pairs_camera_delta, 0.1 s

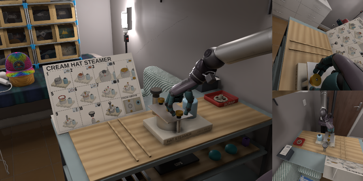R 165 81 948, 3 91 41, -99 -1 10, 31, tips 14 24 125, 24 70 126, 6 71 126, -10 40 66, -21 40 59. Base. Camera 586, -2 -92 -40

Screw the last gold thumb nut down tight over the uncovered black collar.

position x=-1 y=-1 z=+1 rotation rx=-1.2 ry=-29.4 rz=-12.4 grip=-1 thumb thumb_x=+0 thumb_y=+1 thumb_z=+0 index index_x=+0 index_y=+0 index_z=+0 middle middle_x=+0 middle_y=+0 middle_z=+0 ring ring_x=+0 ring_y=+0 ring_z=+0 little little_x=+0 little_y=+0 little_z=+0 | base forward=+0 left=+0 turn_left=+0.0
